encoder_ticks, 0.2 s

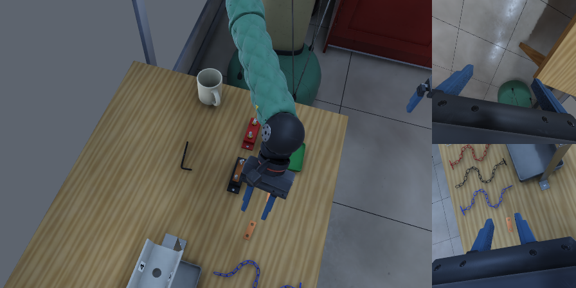R joints 58 -3 -24 39 -1 -67 38, 1144 -89 170, 52 -16 -84, -30 -95 0, 40. L joints 43 43 -42 94 58 -101 33, 812 356 192, 0 0 -100, 0 -100 0, 110. Torso joints 861. Camera 1459 -139 1019, -49 -7 -87, -13 99 0
2703,2011,1777,2495,2033,1281,2481,40,2537,2542,1564,3116,2704,898,2423,110,861

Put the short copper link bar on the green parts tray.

2703,2010,1778,2494,2032,1281,2480,40,2538,2541,1565,3115,2704,898,2422,110,835
